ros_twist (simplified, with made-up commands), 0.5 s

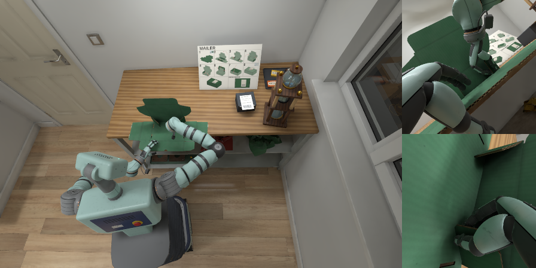R 547 -296 864, 23 -47 -85, 75 65 -15, 0, tips 16 31 104, 19 41 102, 4 41 101. L 412 -127 850, 50 -55 -67, -56 38 -73, 70, tips 12 2 105, 18 -80 105, 4 -81 105. Base. Camera -166 -419 2001, 47 -1 -88, -16 -98 -8

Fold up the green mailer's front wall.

right_twist: {linear: {x: 0.000, y: 0.000, z: 0.000}, angular: {x: 0.00, y: 0.00, z: 0.00}}
right_gripper: {position: 0.000}
right_thumb: {thumb_x: 0.000, thumb_y: 0.000, thumb_z: 0.000}
right_index: {index_x: 0.000, index_y: 0.000, index_z: 0.000}
right_middle: {middle_x: 0.000, middle_y: 0.000, middle_z: 0.000}
left_twist: {linear: {x: 0.023, y: -0.014, z: 0.067}, angular: {x: 0.13, y: 0.18, z: -0.12}}
left_gripper: {position: 0.063}
left_thumb: {thumb_x: 0.000, thumb_y: -0.004, thumb_z: 0.000}
left_index: {index_x: 0.000, index_y: 0.009, index_z: 0.000}
left_middle: {middle_x: 0.000, middle_y: 0.010, middle_z: 0.000}
cmd_vel: {linear: {x: 0.000, y: 0.000}, angular: {z: 0.000}}
